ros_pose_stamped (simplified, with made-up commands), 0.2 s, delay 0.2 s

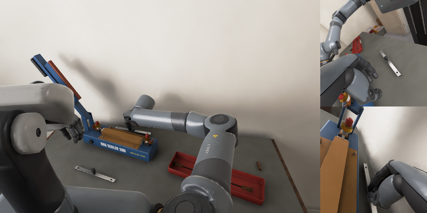R 662 46 41, 5 3 -100, 72 69 6, 3, tips 18 33 123, 24 52 124, 6 54 124, -13 41 63. L 493 252 115, -1 -5 -100, 28 96 -5, 25, tips 17 -26 124, 25 -68 125, 6 -67 125, -13 -40 66. Camera -93 -185 673, 83 9 -55, 10 -99 -2
right_pose: {position: {x: 0.6623, y: 0.0464, z: 0.0412}, orientation: {x: 0.391, y: 0.920, z: 0.024, w: 0.015}}
right_gripper: {position: 0.0026}
right_thumb: {thumb_x: 0.0175, thumb_y: 0.0334, thumb_z: 0.1226}
right_index: {index_x: 0.0239, index_y: 0.0515, index_z: 0.1236}
right_middle: {middle_x: 0.0056, middle_y: 0.0535, middle_z: 0.1237}
right_ring: {ring_x: -0.0132, ring_y: 0.0406, ring_z: 0.0633}
left_pose: {position: {x: 0.4926, y: 0.2522, z: 0.1146}, orientation: {x: -0.143, y: -0.989, z: 0.027, w: 0.003}}
left_gripper: {position: 0.0252}
left_thumb: {thumb_x: 0.0168, thumb_y: -0.0259, thumb_z: 0.1237}
left_index: {index_x: 0.0254, index_y: -0.0679, index_z: 0.1247}
left_middle: {middle_x: 0.0056, middle_y: -0.0674, middle_z: 0.1247}
left_ring: {ring_x: -0.0131, ring_y: -0.0398, ring_z: 0.0663}

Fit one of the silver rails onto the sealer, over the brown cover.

right_pose: {position: {x: 0.6182, y: 0.0525, z: 0.1092}, orientation: {x: 0.391, y: 0.920, z: 0.028, w: 0.010}}
right_gripper: {position: 0.0000}
right_thumb: {thumb_x: 0.0178, thumb_y: 0.0379, thumb_z: 0.1217}
right_index: {index_x: 0.0239, index_y: 0.0484, index_z: 0.1226}
right_middle: {middle_x: 0.0056, middle_y: 0.0486, middle_z: 0.1219}
right_ring: {ring_x: -0.0132, ring_y: 0.0406, ring_z: 0.0592}
left_pose: {position: {x: 0.4921, y: 0.2522, z: 0.1146}, orientation: {x: -0.143, y: -0.989, z: 0.027, w: 0.003}}
left_thumb: {thumb_x: 0.0169, thumb_y: -0.0258, thumb_z: 0.1236}
left_index: {index_x: 0.0252, index_y: -0.0680, index_z: 0.1247}
left_middle: {middle_x: 0.0056, middle_y: -0.0680, middle_z: 0.1247}
left_ring: {ring_x: -0.0133, ring_y: -0.0398, ring_z: 0.0664}
